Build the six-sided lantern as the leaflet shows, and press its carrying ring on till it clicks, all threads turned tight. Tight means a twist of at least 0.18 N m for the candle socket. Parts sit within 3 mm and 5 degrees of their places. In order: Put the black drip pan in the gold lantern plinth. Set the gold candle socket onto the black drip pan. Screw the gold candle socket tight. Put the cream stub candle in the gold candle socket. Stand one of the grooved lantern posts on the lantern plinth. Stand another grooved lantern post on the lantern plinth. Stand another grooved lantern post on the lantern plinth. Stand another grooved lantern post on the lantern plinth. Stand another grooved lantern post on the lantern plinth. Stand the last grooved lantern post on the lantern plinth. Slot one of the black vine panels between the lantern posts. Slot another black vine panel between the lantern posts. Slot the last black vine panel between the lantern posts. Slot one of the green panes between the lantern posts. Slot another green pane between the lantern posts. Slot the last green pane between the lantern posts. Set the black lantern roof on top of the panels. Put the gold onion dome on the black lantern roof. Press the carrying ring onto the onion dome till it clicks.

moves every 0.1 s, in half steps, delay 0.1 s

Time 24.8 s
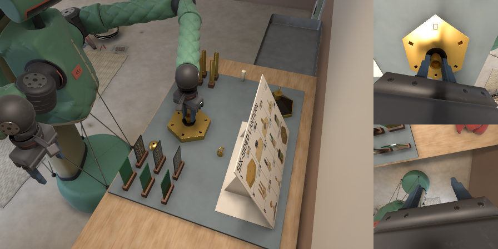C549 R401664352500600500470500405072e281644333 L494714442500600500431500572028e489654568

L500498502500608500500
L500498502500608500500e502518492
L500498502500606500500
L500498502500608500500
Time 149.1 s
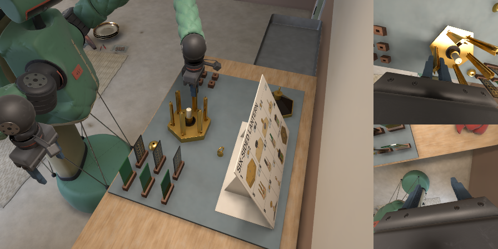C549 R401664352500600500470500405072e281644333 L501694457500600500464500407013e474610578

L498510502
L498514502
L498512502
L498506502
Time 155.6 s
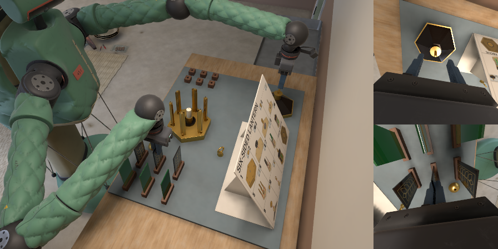C549 R466704393500600500407500536002e379687312 L589692468500600500464500407058e484641542

R498452504
R500424502
R498408502e544496510
R498416504500502500500e534484506
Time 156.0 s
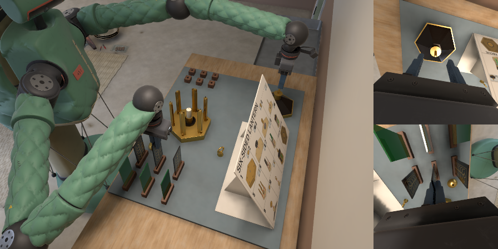C549 R466690394499600500407499536002e385686313 L589692468500600500464500407058e484641542

R500436504e522470503
R500448506500504500500e514464501
R500448506e510456501
R505448512500510498500e518456503
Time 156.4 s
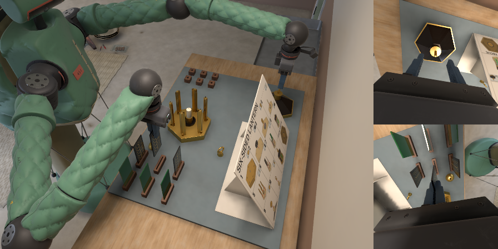C549 R467679394499600500407499538002e388678314 L589692468500600500464500407058e484641542

R511450521500518498500e528462507 Le498526464
R513454525500522500500e533466512
R515454525500524500500e533464512
R524452541500540500500e555462521
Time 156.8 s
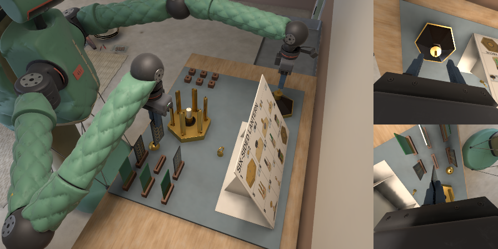C549 R469670398500600500413500550002e393671315 L589692468500600500464500407058e484641542

R537450560500562500500e577462530
R546454572500572500500e588462538
R548460575500574498500
R546462574500574498500 L494496504
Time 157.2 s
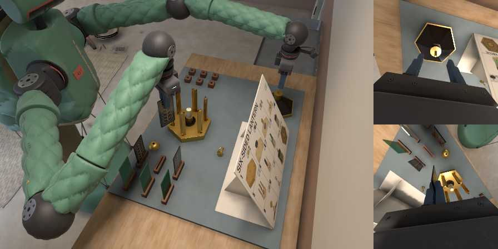C549 R480660413500600500450500587002e412660323 L589692468500600500464500407058e484641542

R546462574500576500500
R546462572500576500500
R546464572500576500500e571466552
R546462574500576498500e567460555
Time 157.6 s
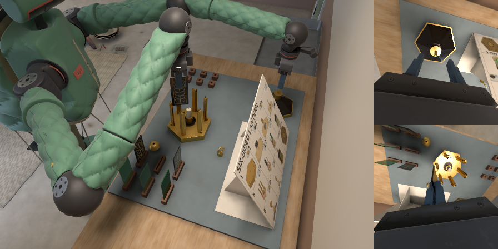C549 R490653428499600500506500600002e428652334 L589692468500600500464500407058e484641542

R546462574500574498500e565462557
R546466574500576500500e563464559
R546472572500576500500e557464559
R541504564500566500500e536466544
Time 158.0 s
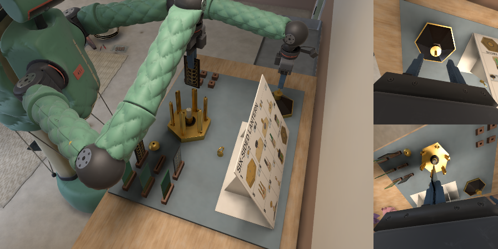C549 R500647442500600500552500585002e438644344 L589692468500600500464500407058e484640542

R531536554500554498500e515464527
R516548531500532498500e497470510
R503542512500512500500e490480497
R498526502e494492498
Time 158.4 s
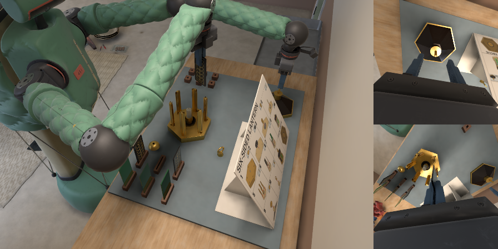C549 R506656451500600500578500563002e440634350 L589692468500600500464500407058e484640542

R498508502
hold
hold
R498514502
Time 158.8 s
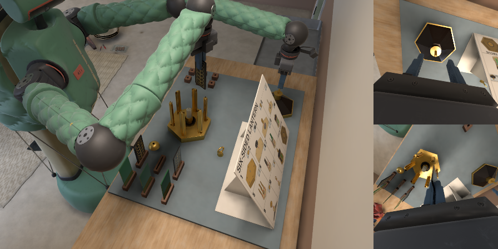C549 R506657451500600500577500563002e440633349 L589692468500600500464500407058e484640542

R496532502500502498500
R498536502
R498528502500500500500
R498518502
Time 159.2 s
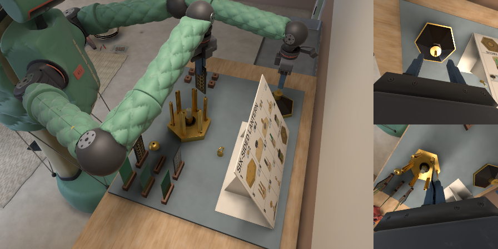C549 R506665451500600500578500563002e440637348 L589692468500600500464500407058e484640542

R498512504
R496508504
R496508502
hold
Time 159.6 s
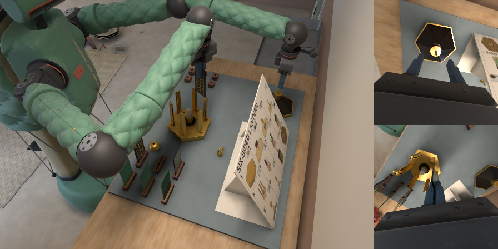C549 R506668451500600500578500563002e440638347 L589692468500600500464500407058e484640542

hold
hold
hold
R498516504
R498540502
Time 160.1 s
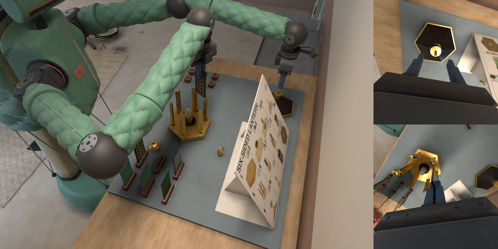C549 R506668451500600500578500563002e440639347 L589692468500600500464500407058e484640542

R498556502
R498560502e506530496
R498564502e506530496
R498562502
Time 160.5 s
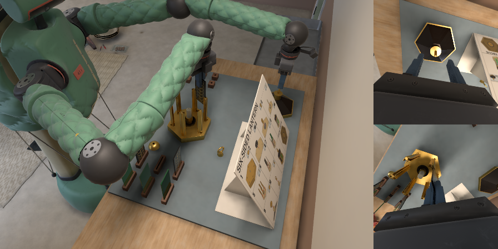C549 R506682451500600500578500563002e440644345 L589692468500600500464500407058e484640542

R496560502
R498556502
R498540502
R498522502
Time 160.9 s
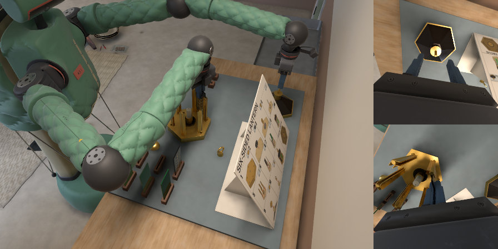C549 R506695451500600500578500563002e440650344 L589692468500600500464500407058e484640542

R498508504
hold
hold
hold
